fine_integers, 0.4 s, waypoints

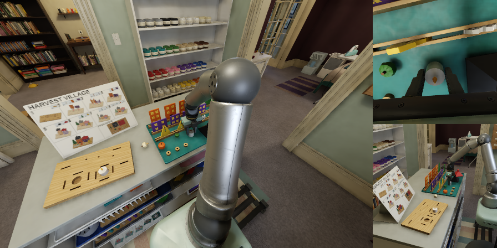R 444 -172 34, 0 0 -100, -8 -100 0, 38. Base. Head -29 44. Camera 4 109 599, 63 -36 -69, -49 -87 0
44429,-17244,3431,-31369,1289,-12,3838,0,0,0,-5147,7621

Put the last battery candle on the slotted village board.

44479,-17159,5018,-31356,1197,-6,2432,-2,41,0,-5147,7621
